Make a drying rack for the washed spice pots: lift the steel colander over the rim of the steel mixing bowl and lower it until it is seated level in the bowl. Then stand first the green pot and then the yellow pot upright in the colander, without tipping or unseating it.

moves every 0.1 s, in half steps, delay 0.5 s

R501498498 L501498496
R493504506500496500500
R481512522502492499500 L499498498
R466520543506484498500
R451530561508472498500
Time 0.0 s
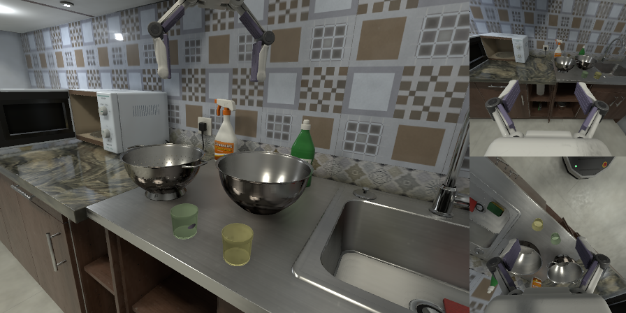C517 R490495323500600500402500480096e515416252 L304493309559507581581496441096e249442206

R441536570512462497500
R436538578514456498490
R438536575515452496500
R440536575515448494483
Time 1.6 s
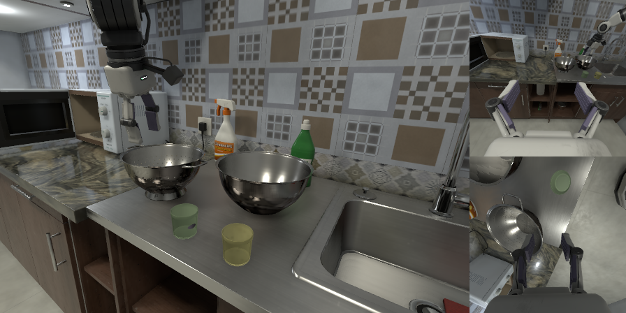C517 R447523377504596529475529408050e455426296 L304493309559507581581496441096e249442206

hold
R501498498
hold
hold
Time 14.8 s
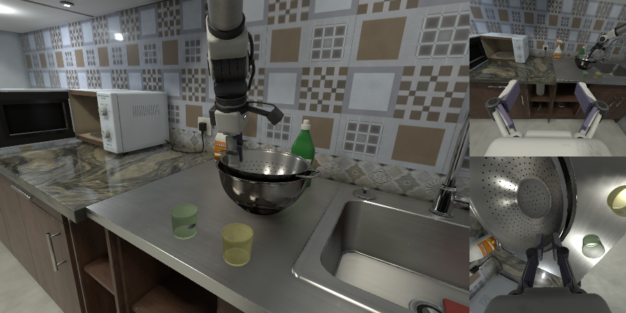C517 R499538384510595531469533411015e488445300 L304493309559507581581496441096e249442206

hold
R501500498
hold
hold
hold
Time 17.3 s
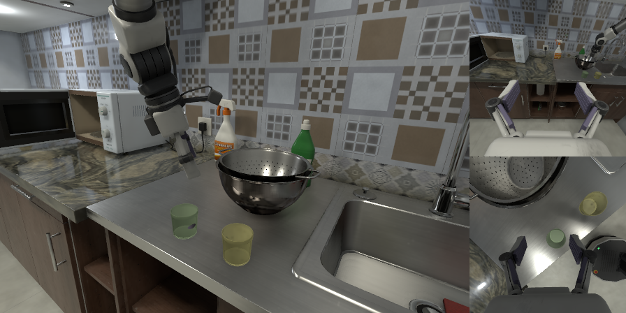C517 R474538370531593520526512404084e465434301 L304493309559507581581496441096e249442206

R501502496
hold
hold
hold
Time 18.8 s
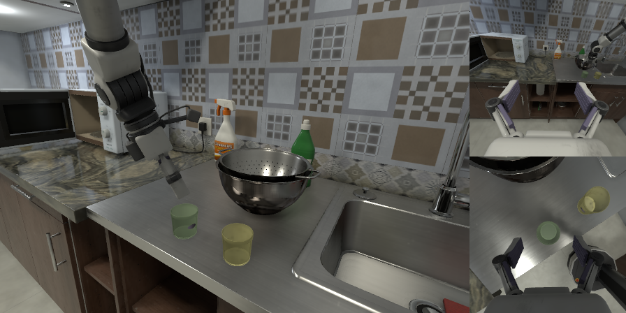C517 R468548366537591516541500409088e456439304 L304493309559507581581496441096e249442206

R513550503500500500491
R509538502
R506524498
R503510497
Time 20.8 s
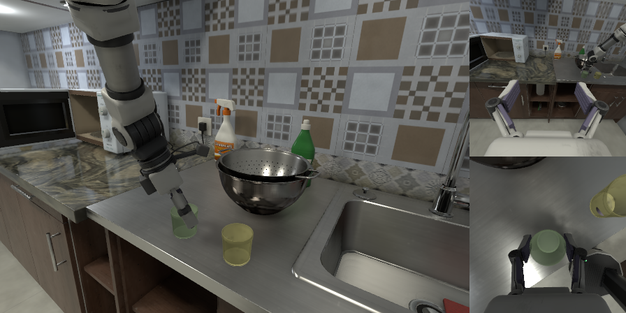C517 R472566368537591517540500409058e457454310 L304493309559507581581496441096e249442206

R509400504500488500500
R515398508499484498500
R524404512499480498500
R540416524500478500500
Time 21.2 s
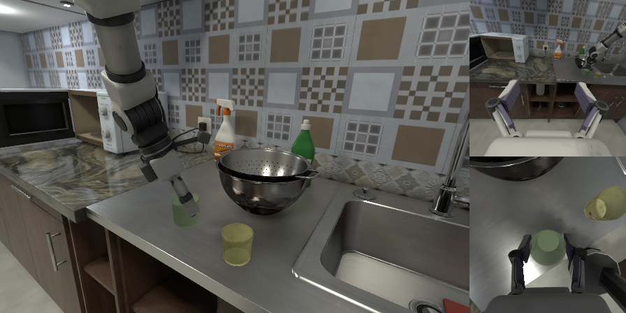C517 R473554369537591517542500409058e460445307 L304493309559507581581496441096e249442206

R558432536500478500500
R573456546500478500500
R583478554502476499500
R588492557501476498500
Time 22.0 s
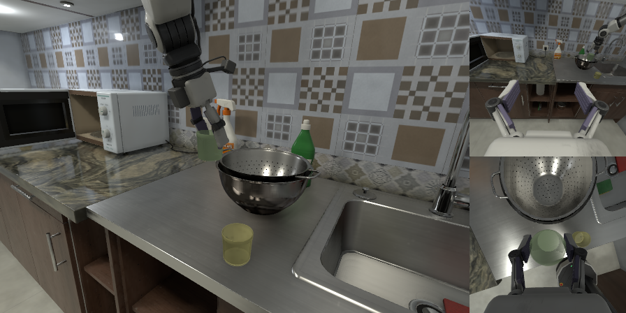C517 R488523379530592526564500423058e474431297 L304493309559507581581496441096e249442206

R545520527501494498500
R523516514
R505508505
R499502496502500499500
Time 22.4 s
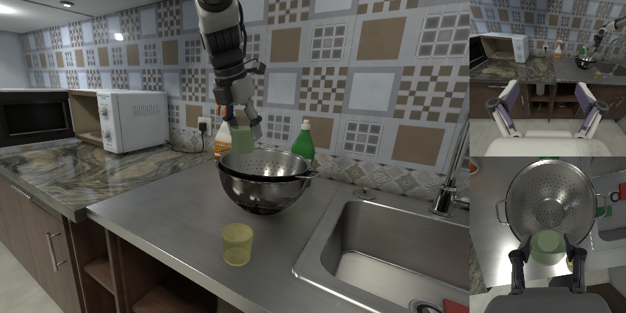C517 R506523391527592530575500434058e483442301 L304493309559507581581496441096e249442206

R498498494
hold
hold
hold
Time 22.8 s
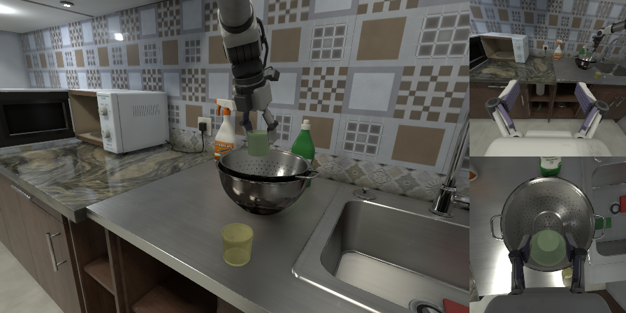C517 R514526397526591531578500437058e485453305 L304493309559507581581496441096e249442206

hold
R499498496
R496498495
hold
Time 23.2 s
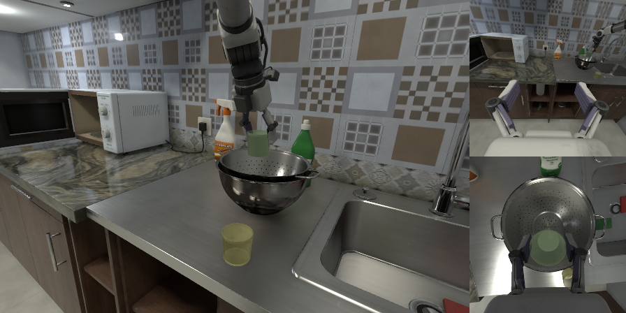C517 R514526397526591532578500437058e485453305 L304493309559507581581496441096e249442206

hold
hold
R501518496
R501540496
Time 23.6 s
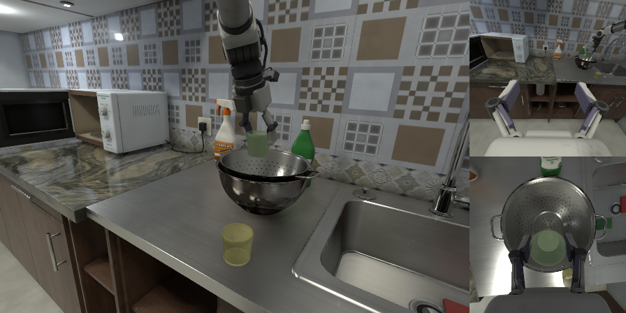C517 R514527397526591532578500437058e485454305 L304493309559507581581496441096e249442206

R501562496
R499576496
R499584496
R499582496
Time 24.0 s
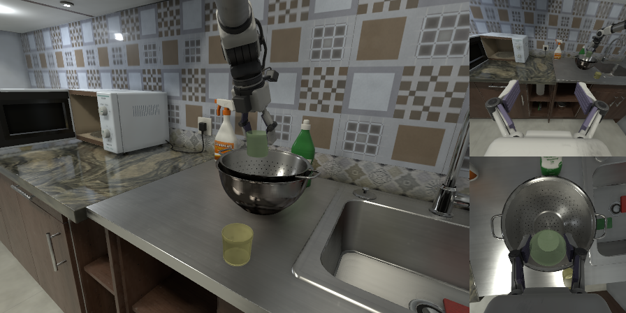C517 R513527397526591532578500437058e485453305 L304493309559507581581496441096e249442206

R499566496
R501548496
R501532496
R499520496500500500512
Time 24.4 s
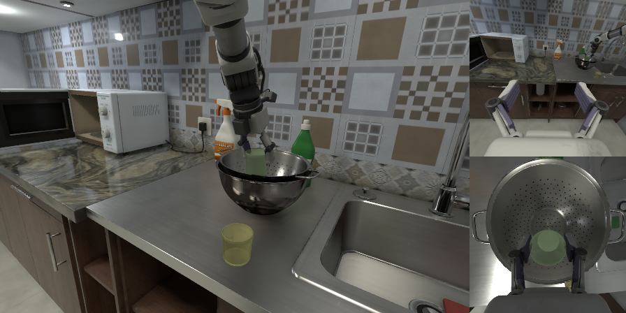C517 R513542397526591532578500437058e484460307 L304493309559507581581496441096e249442206

R499508496
hold
R501498496
hold
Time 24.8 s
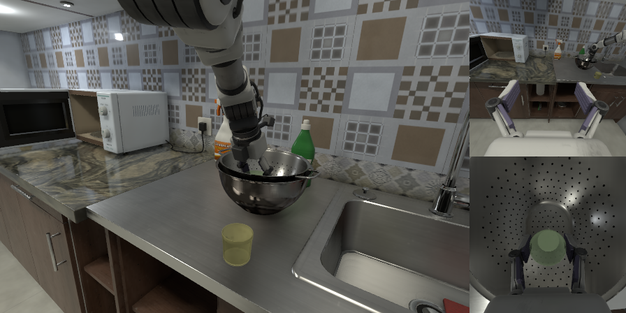C517 R513555397526591532578500437058e483470309 L304493309559507581581496441096e249442206

hold
hold
hold
hold
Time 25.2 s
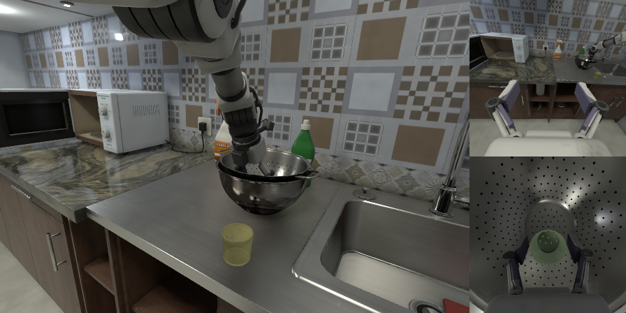C517 R513557397526591531578500437070e482473310 L304493309559507581581496441096e249442206

R501496496
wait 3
R499478496
R499454496
R497426490502500499500
R497408482504500499500
R491406461505500496500
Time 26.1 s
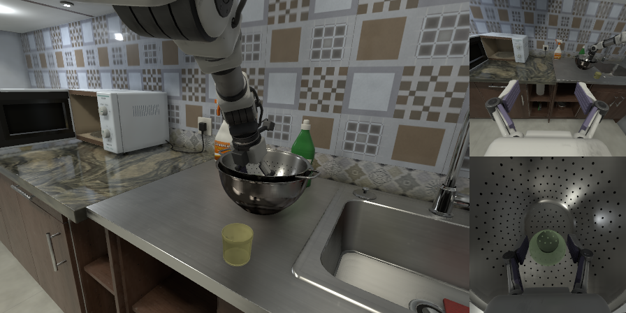C517 R513557397526591532578500437070e483473310 L304493309559507581581496441096e249442206

R483420438505500495506
R477448415506502492500
R471474402508502492511
R467492397508500492500
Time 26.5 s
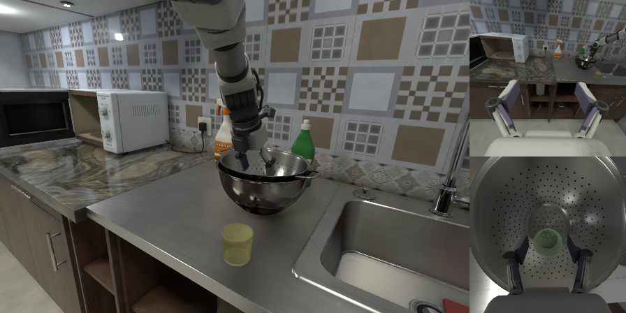C517 R513546396526591533578500437070e484465308 L304493309559507581581496441096e249442206

R467502395508500492504
R469514395509502493500
R470528398509500493503
R473548408509500493500
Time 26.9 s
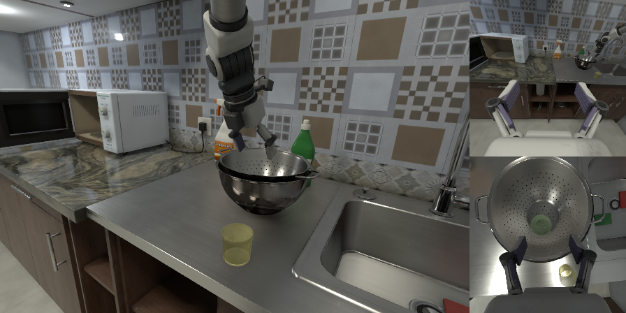C517 R509532382531587538577500437079e490442298 L304493309559507581581496441096e249442206

R476562420507502494500
R482564441503502497500
R489556460501500498500
R494536477
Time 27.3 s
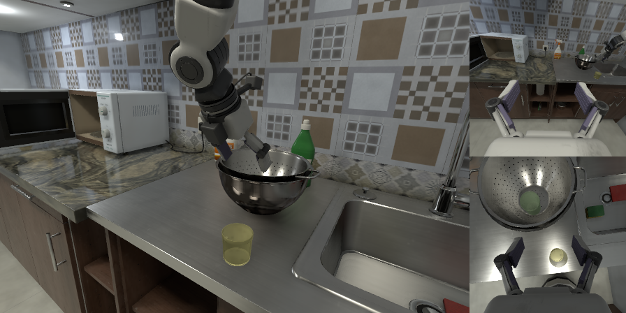C517 R501534358536582545578500437088e501430285 L304493309559507581581496441096e249442206

R497514488
hold
hold
R501500498
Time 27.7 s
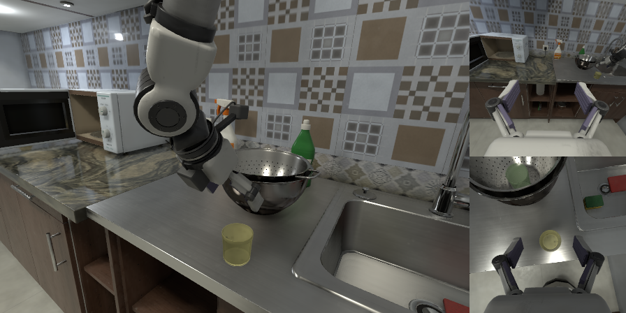C517 R497545346539579548577501437088e501434287 L304493309559507581581496441096e249442206

hold
R502502499
R505510503
R508524506
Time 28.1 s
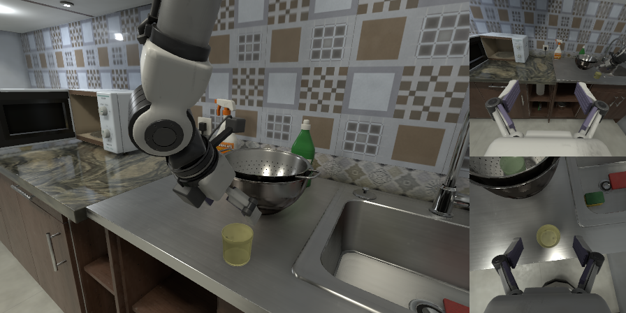C517 R497548344539579548578500437088e500436289 L304493309559507581581496441096e249442206

R511540511
R514550515500500500493
R514552513
R511546511500500500493
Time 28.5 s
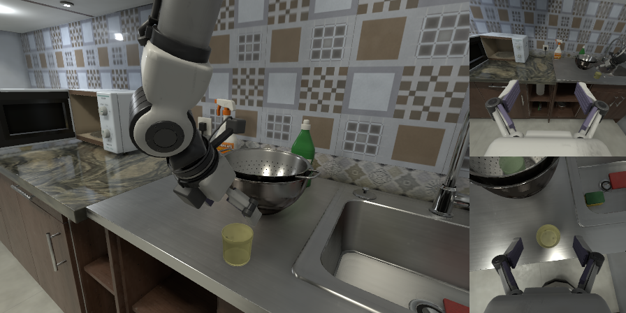C517 R497549344539579548578500437088e500437290 L304493309559507581581496441096e249442206

R510534508
R505520503
R502510499
hold
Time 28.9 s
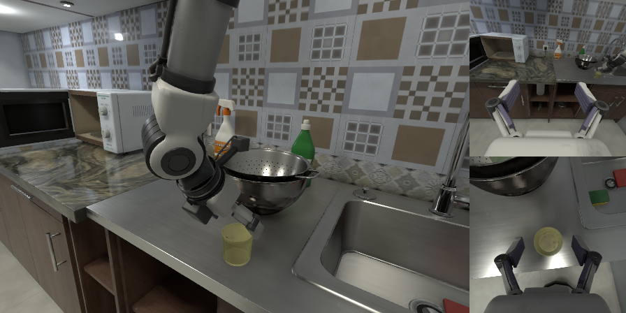C517 R499558348539579548577500437081e498443294 L304493309559507581581496441096e249442206

hold
R501498498500500500478
hold
hold
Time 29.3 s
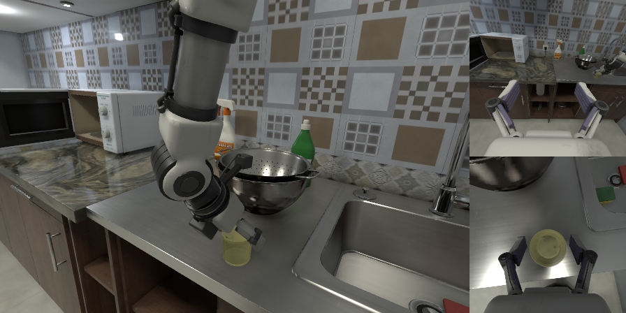C517 R501565349539579548577500437077e496449299 L304493309559507581581496441096e249442206

hold
hold
R501500498501500502496
hold
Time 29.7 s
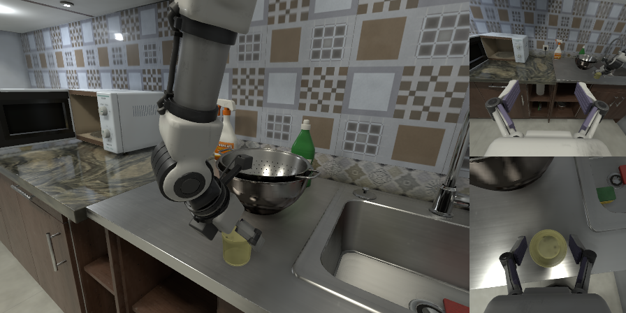C517 R501565349539579548577500437069e495449299 L304493309559507581581496441096e249442206

R501500498500500500500
hold
R499496498
R502482499
